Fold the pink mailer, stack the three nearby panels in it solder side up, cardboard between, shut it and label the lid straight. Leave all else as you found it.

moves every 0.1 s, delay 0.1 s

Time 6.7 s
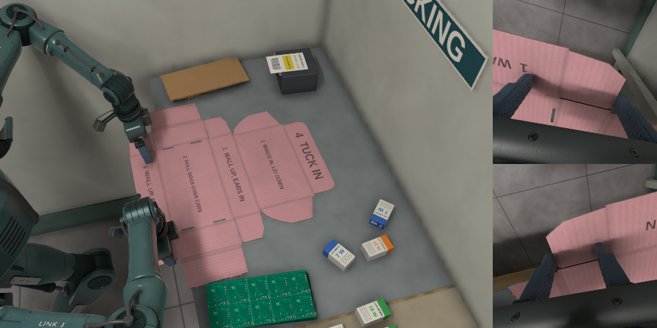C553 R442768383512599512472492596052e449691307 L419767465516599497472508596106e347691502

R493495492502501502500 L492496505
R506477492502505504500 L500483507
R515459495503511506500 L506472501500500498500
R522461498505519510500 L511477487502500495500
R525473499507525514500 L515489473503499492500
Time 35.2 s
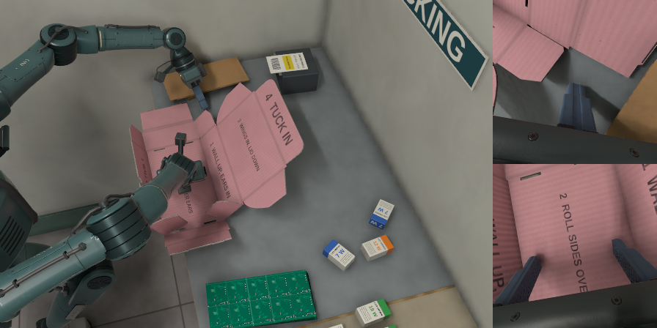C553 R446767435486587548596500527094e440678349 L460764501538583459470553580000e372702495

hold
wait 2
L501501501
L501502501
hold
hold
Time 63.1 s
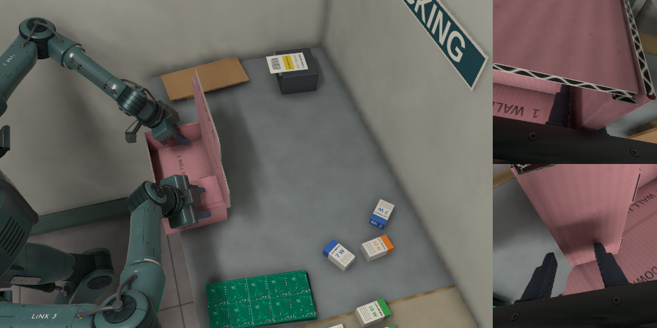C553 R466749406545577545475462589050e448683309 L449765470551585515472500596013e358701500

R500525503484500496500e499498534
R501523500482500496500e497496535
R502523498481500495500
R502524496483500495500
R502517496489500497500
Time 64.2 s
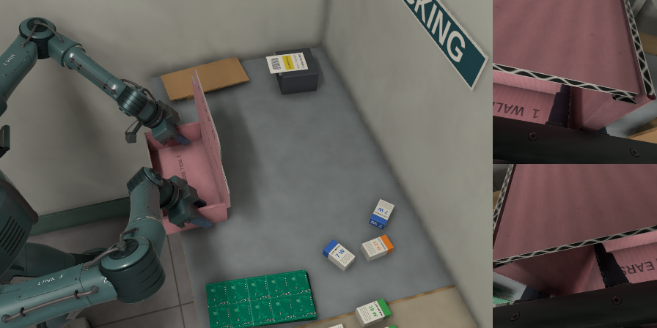C553 R465764406553584516472499596046e446683333 L449765470551585515472500596013e358700500

R504497491
R504498491
R505500491499501500500
hold
hold
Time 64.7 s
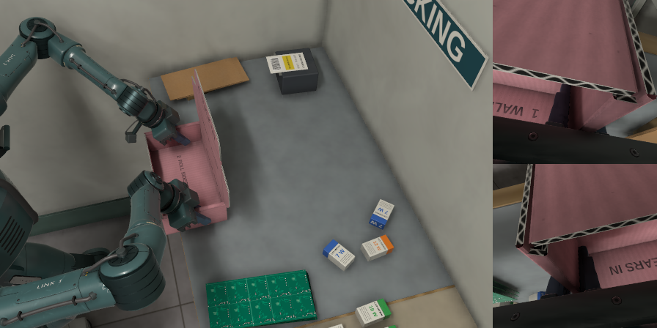C553 R466763403552584516472499596010e447682329 L449765470551585515472500596013e358700500

hold
R502504499500500500497
R502509499
R502513499500500500505
R501517499
R501517499
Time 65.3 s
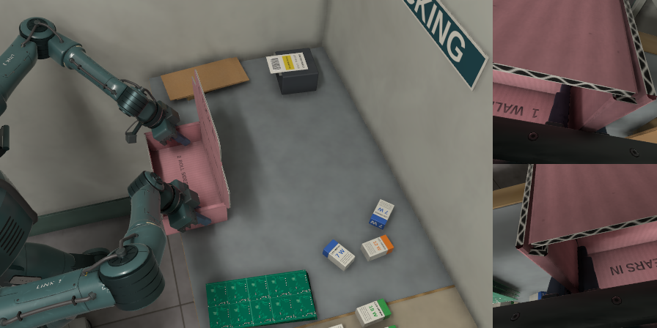C553 R466763403553583516473499596010e447683329 L449765470552584515472500596013e358700500

hold
hold
R501514499499500500510
R501517499499500500505
R502518500
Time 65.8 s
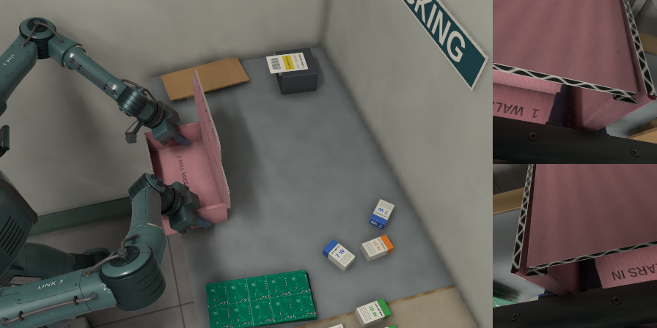C553 R466765403552584515473499596018e447684330 L449765470551584515472500596013e358700500

R502520500
hold
hold
hold
R503501499500500497508 L501506501500501499493
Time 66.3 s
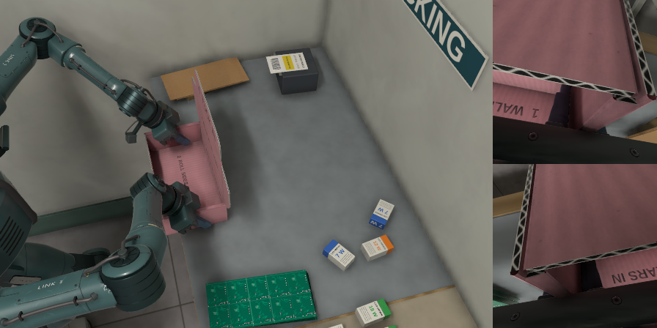C553 R466766403550585515473499596014e447685330 L449765470551584515472500596013e359700500

R503483500 L502503502
R503466501 L502502502
R500457502
R500456501
R500459498
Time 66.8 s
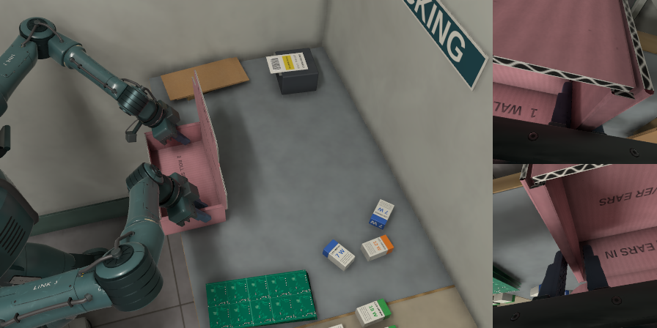C553 R466754403552584515473500596022e446678327 L449765470551585514473500596009e358700500

R497468482
R495477463e495480461 L502501501
R496482452 L502494501
R499485450 L502486501
R502488449 L501480499
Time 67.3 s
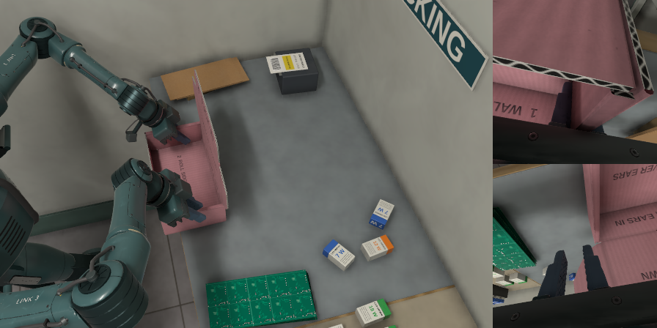C553 R465738390553584516472499596022e444667311 L449764471551585515473500596009e358700500

R505491452 L500480499
R504495470 L500487500500500499500
Le500496501
R500500500
hold
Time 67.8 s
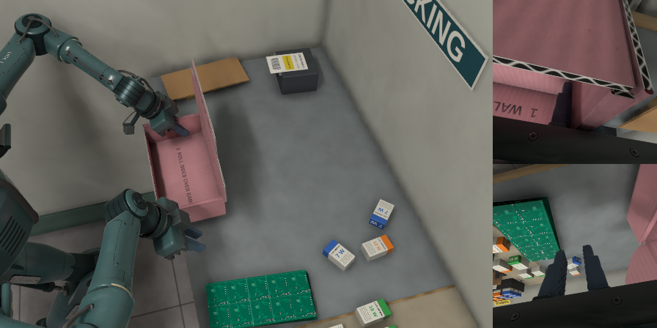C553 R466733371553583516472499596022e439666291 L449756471552584515473499596009e357698500

hold
L500500500499500500500
B504500502
R500501500 B516498509
B532496519
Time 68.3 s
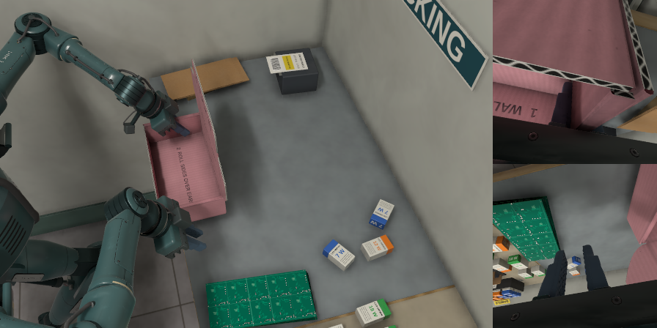C553 R467733372553583516472500596022e440666292 L450756471553584515473500596009e357697500

B545495527
L501502500 B550495530
B547496528
B537496522
B521498512
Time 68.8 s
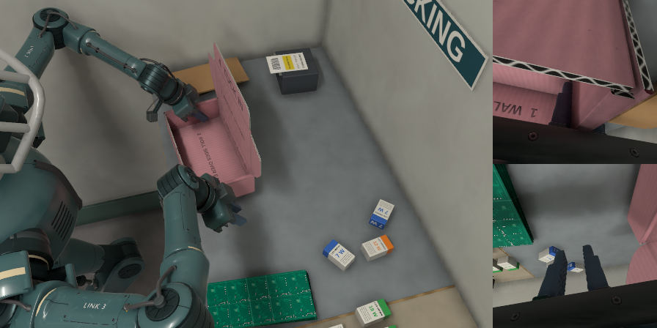C553 R489734389551584521463500593022e468666305 L462757486551584520463500593009e366697506

hold
hold
hold
hold
hold
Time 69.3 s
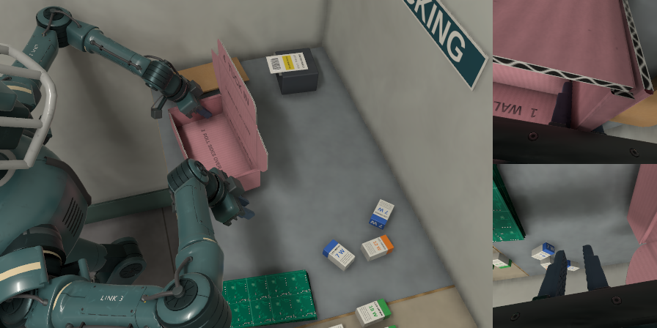C553 R492733391551584521462500592022e474666309 L463757488551584521462500593009e368697507

hold
R505499483497497501500 L518500491500498500500
R509499466495494502500 L536500482500496500500
R512500457494492503500 L545499476500495500500
R511500458494492503500 L543499477500495499500
R511498459494492502500 L543500477500495499500e548499480
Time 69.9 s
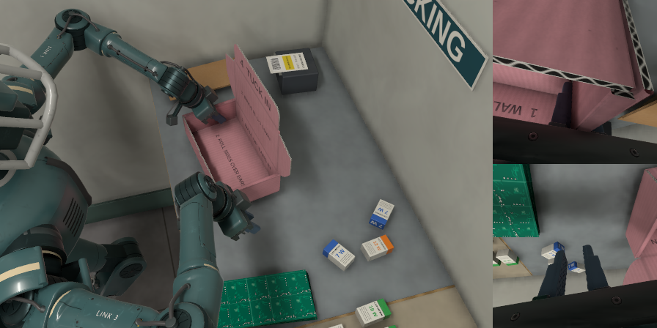C553 R495733380547586520455504589022e471669297 L476757482549584523458500591009e383698504

R512499458493492502500 L543500478500496500500
R512499458493493502500 L541501479500496500500
R511499459493493502500e481511470 L535506481499496499500
R511498459493492502500e481511474 L521513488
R511498459493492502500e481513475 L508518496
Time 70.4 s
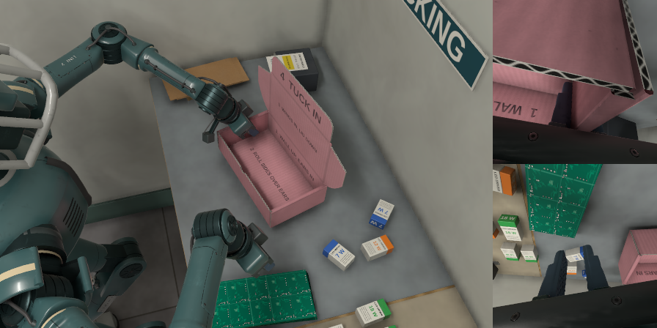C553 R501733358541590516442512581022e462675277 L498758471547584528450499587009e407699492

R511499459493492502500 L501518500
R511499461494493502500 L500514500
R507499475496496502500
L499505500500500500500
R501500500
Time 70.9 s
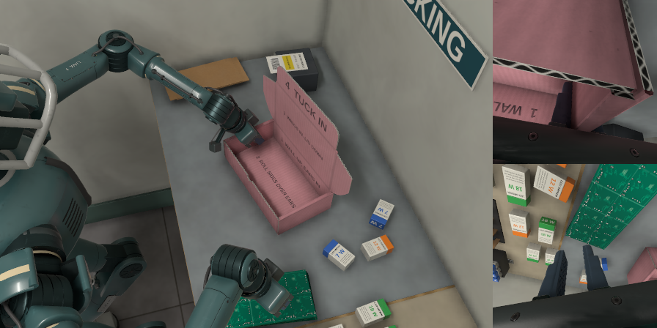C553 R507732338536593511432518571022e453682266 L500764470547584527450500586009e409703490

hold
hold
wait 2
R500499500
hold
hold
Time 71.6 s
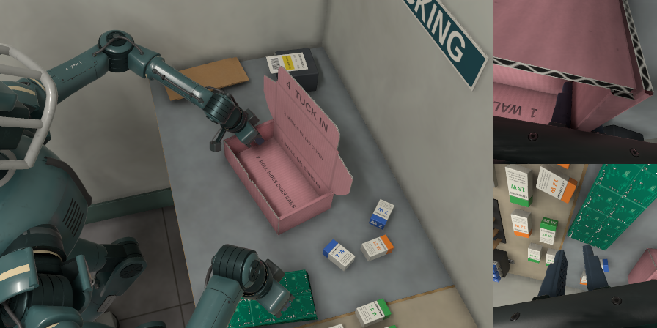C553 R507732338536593511432518571022e453682266 L500764470547584527450500586009e409703490

hold
R499500501
R498502501501501501500
R494505503503502503500
R489508504505504507500
R485511506507505510500
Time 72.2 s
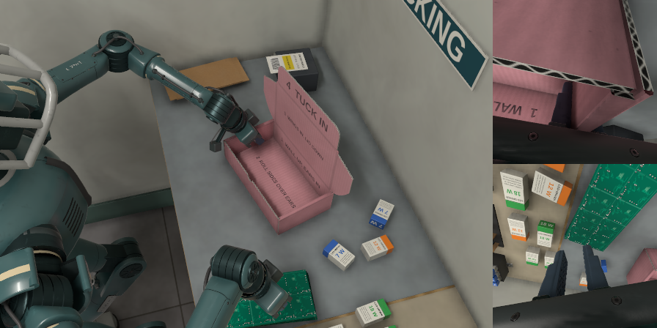C553 R505733339533593513433514573022e453683266 L500764470547584527450500586009e409703490

R481513509509507512500e497502497
R476514511511510514500e497502498
R473511515513512517500e497504497
R473507521516514519500e497505496
R476499529520517520500e498503498
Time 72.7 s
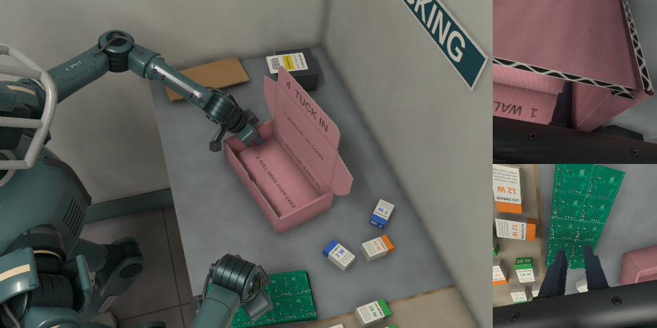C553 R493739345512595527447483583022e452684264 L500764470547584527450500586009e409703490

R480489537523520521500e500501500
R485480542525523523500e501500501
R490472544526526525500e502499502
R495464544527528528500e502499502
R501458541528530532500e502500502
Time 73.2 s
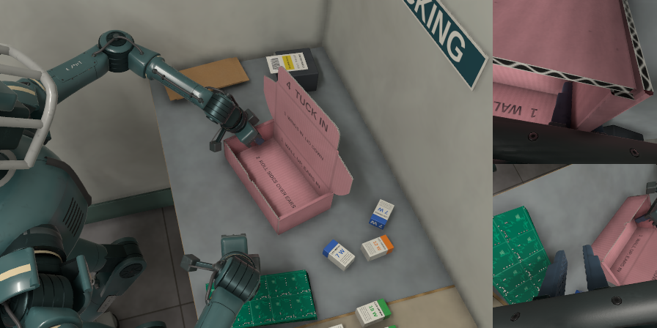C553 R484730365494576565501435576022e452685264 L500764470546584527450500586009e409703490

R508455537528531536500e502502501
R516452531528532540500e501501500
R524452525528533543500e502499502
R533454517528533546500e501500500
R540459508528533548500e501499501
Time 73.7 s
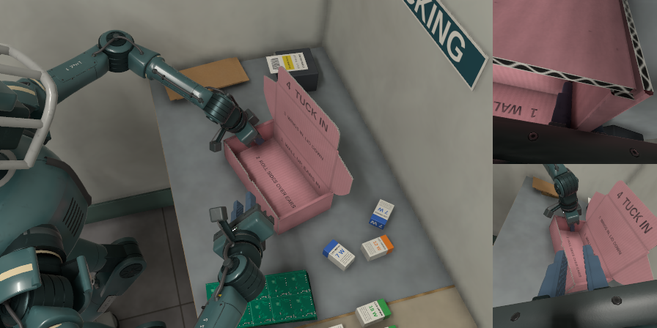C553 R491706383503532595580443517022e453684265 L500764470546584527450500586009e409703490

R546466499528533550500e501499501
R549476492528533551500
R550487484528532552500
R550498478528532552500
R546509473527533551500
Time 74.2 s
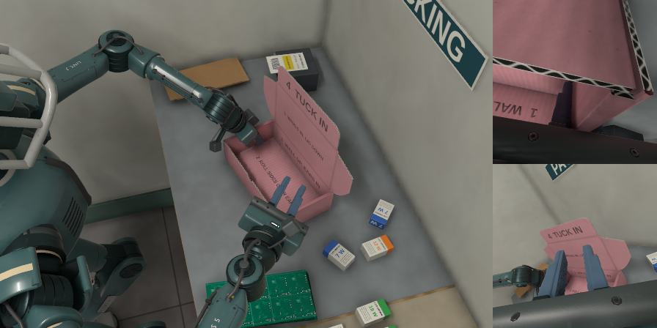C553 R516692380545507589581539456022e454684266 L500764470547584527450500586009e409703490

R539521470526532550500
R531530468525532548500
R524535467523532546500
R515537465522533545500
R508537462521535543500
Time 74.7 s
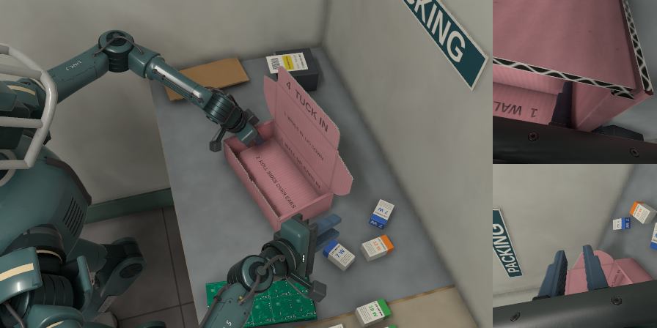C553 R534705363575531559487594467022e455683267 L500764470546584527450500586009e409703490

R500535462520536540500
R493532465518535536500
R486529469515534533500
R481526472512531530500
R478522477509528527500
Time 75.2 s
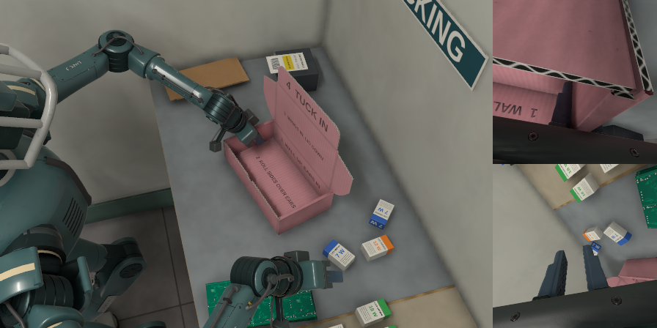C553 R531723345567569528426562526022e455684267 L500764470546584527450500586009e409703490

R477518481507525524500
R477514484506522521500
R479511486504519517500
R483507489503516514500
R487504492502512511500
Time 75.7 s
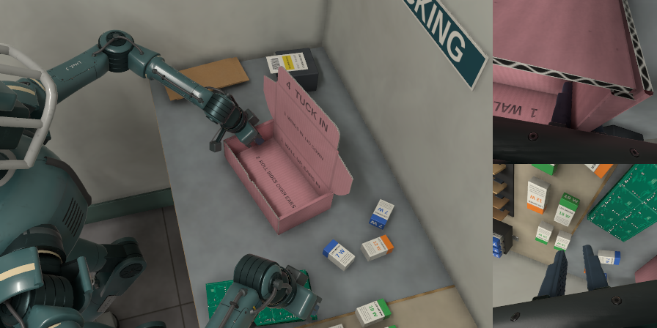C553 R520731335544589513427527563022e454684266 L500764470546584527450500586009e409703490

R490503494501509507500
R494502496500505504500
R497501499500502502500
hold
hold
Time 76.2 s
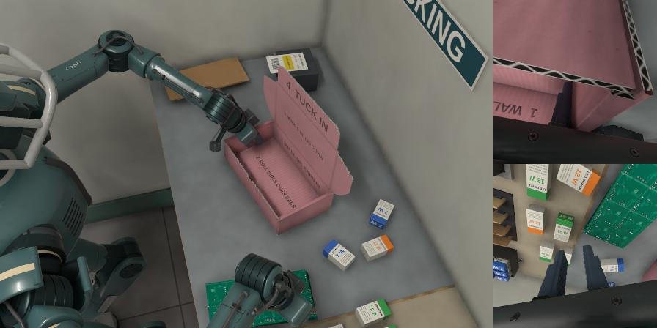C553 R516732333536593510433519571022e454684266 L500764470546584527450500586009e409703490

hold
R497501500495487500478e498497499 L500499500502500499509
R494501499491474500500 L500492500
R493501499489469500500 L500475500
R493501499489469500500 L500459501e497479504
R493501499488468499500 L500452500e496475503
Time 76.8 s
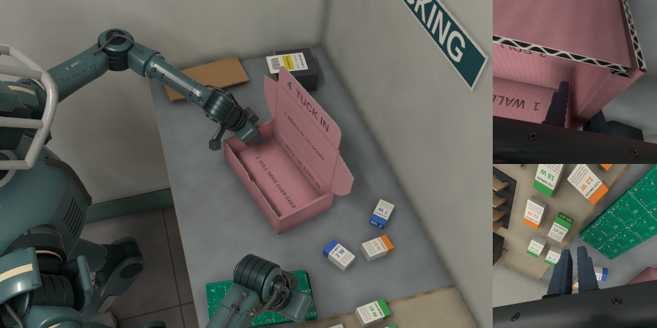C553 R514732333534594510415526546004e454684266 L500760470547584528450499586018e409701490

R492502499488468499500 L499455496500500501500e499478500
R492503499489468499500 L492469476498500504500e504483495
R493503499490468499500 L485483453496500507500
R494504498491468498500 L483493440495501508500
R494505499492468498500 L486496438495503507500
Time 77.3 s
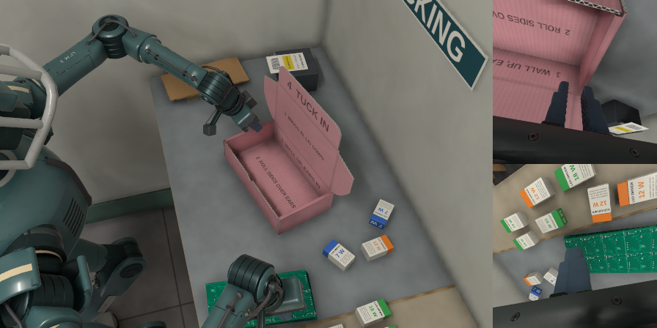C553 R510733332531595509406532486000e453685265 L497741460543587525450500586018e411691488

R493506500492467497500e494503495 L492500437494505506500e522498476
R493507500493467497500e493503494 L497503436494507505500e523500473
R494507500494467497500 L501506437494509503500e522503472
R494508500495467497500 L502507437493509502500e522507469
R493508500495467496500 L503507436493509502500e521507466
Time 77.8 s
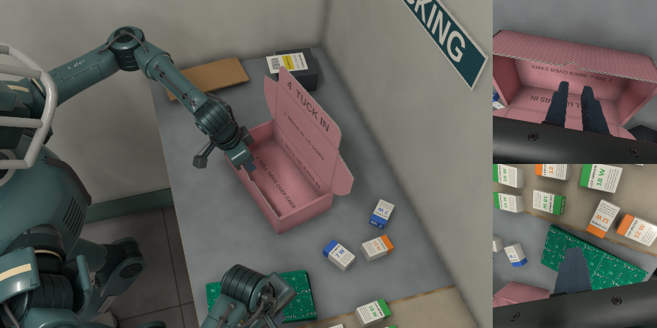C553 R507736332530594515434531432000e450687262 L494741426536592512459504591018e423690475

R493509500494467496500 L503507436494510502500e519508465
R493508500494468497500 L503506436494510502500e518508462
R493509500494468497500 L503506437493510503500e515509462
R493515501495468497500 L503507436493510503500e514511458
R494523502496472497500e498508498 L502509440494509502500e512510459
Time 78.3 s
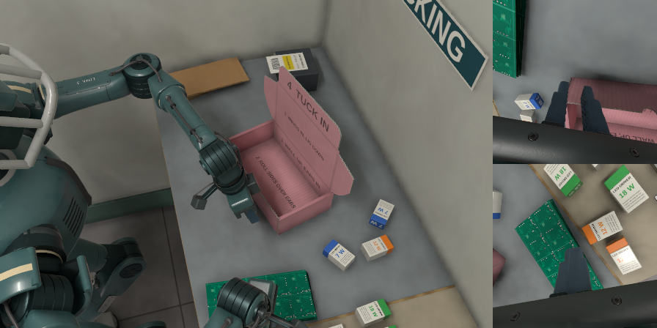C553 R503741332526594521487525404000e446691259 L496745392532595495475514596018e433694455

R496532503497482498500 L502519454495506501500
R497535504 L501528471497504500500
R499523504500498500500 L501521487
R500508501
hold
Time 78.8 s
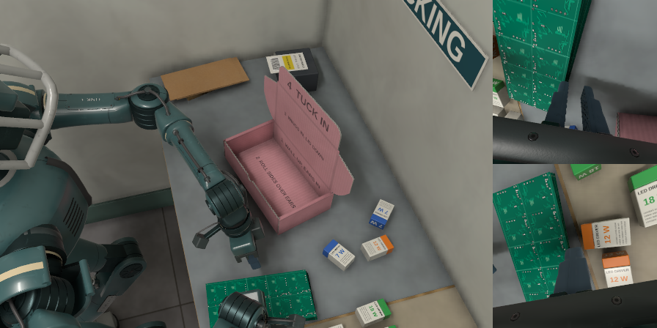C553 R501755334522595524515521403000e447693259 L497755371529594485485520597018e437701440

R500500500 L500500500
R499502501 L499502500499500501482
R493511502 L492511498
R488520504500501500500 L486520497
R490523503 L488523497
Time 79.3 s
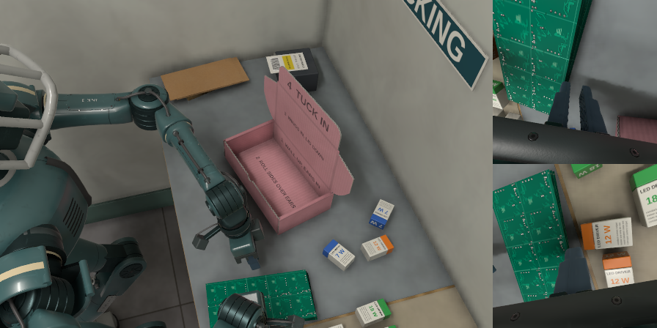C553 R500757334522594524516521403000e447694259 L496756371529595484485521597009e437703441

R495521502 L494522499
R498521500 L498521500
R499519500 L500520500
R500511500 L500512500
R500507500500500500500
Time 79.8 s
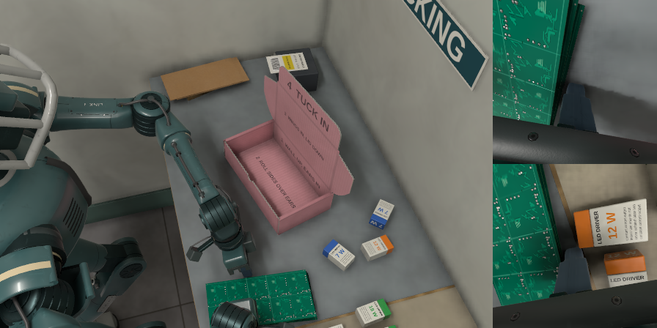C553 R497768335523594524515521403000e448695260 L492767370529594484485521597000e436709441

hold
hold
R500506503 L501506496e501499495
R499504507 L501505493
R499503510 L502503490499500501500
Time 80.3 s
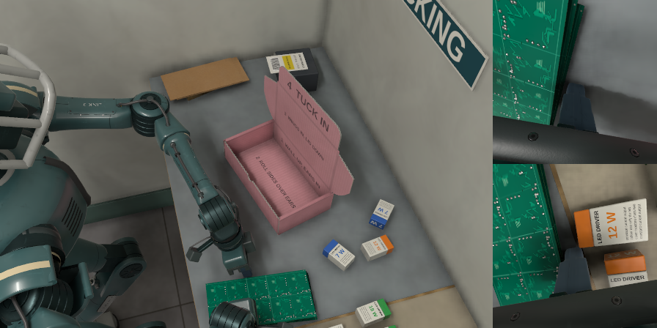C553 R497768335524594523515520403000e448695260 L492767370529594485485520597000e436708441

R499501511 L502502487
R500501508
R500499506 L501500492
R500492506 L501492494
R500482506 L501483494
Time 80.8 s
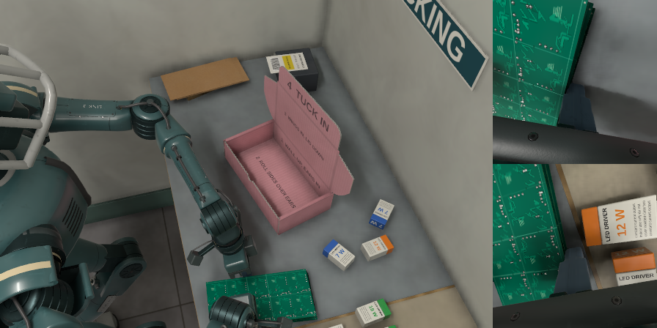C553 R496768337523595522514519403000e450694262 L493767368528595485484520597000e436708438

R498475506 L500476494
R498475505502498500500 L499475493498500499500
R502477505502492500500 L497476492498494499500
R504479505502488500500 L495478491498490499500
R503485505502490500500 L496485491498492499500
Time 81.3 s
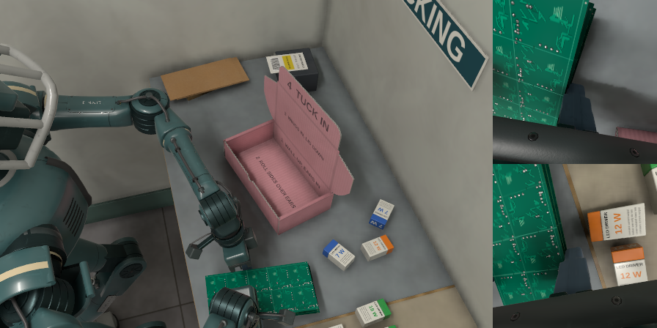C553 R497758337522595523517519403000e449694261 L492758368528595487481519596000e437703439

R500493505
hold
hold
R488499522501505500500 L497498512497507499500e498498520
R479500539501511500500 L494498530497513499500
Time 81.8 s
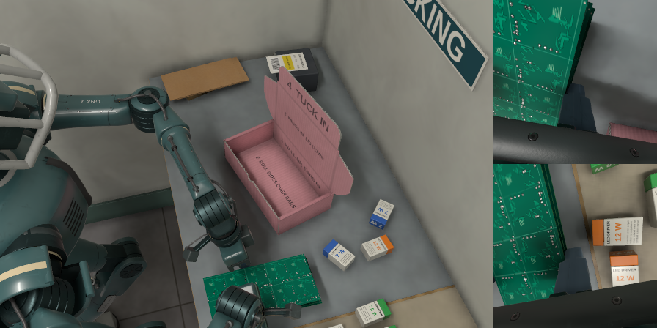C553 R499754337521595524524519405000e449693260 L491755367529595489474519595000e437701438

R475500547501514500500 L493498538497515500500
R475500543502515500500 L493499533498516500500
R476500535502516499500 L494499523498518499500
R477499528502516499500 L496500516498519499500
R479499524503517499500 L497500510498519500500
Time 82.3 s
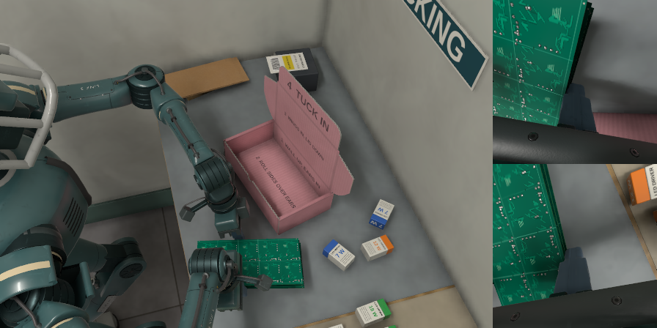C553 R487755355526595517498518402000e462687273 L488755386525595482499519598000e432702458

R480499522503517499500 L498500507498519500500
R481499523502517499500 L497499506497519500500
R482499523502517499500 L497499505497519500500e496503508
R483499523502517499500 L497500504497519500500e497501506
R483499523502517498500 L496500502498520500500
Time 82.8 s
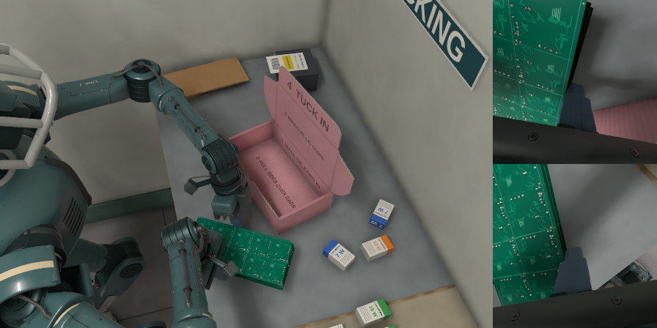C553 R476756364531595508467519408000e472684289 L487756394517595474531520593000e429704465

R484500524502517498500 L496501502498519500500
R486501524503518498500 L495502501498519500500
R487502523503518498500 L495503499497519500500
R487503522502517498500 L494504497497520501500
R489503522502517498500 L494505496498520501500
